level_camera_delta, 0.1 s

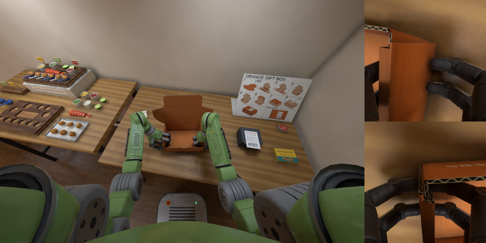R 123 723 333, -6 100 -4, -100 -6 0, 6, tips 19 -12 128, 18 10 126, -18 10 127, -18 -12 127. L -109 723 329, 48 86 -17, -88 46 -14, 17, tips 18 13 129, 18 -20 129, -18 -26 129, -18 9 127. Base. Head 0 54. Camera 1595, 0 81 58, 100 0 0

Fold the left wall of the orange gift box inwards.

R500502502500500500494t500502499i499493496m499493496r499509495 L502503497495500496499t500500499i500501499m500505499r500500502 B500500500
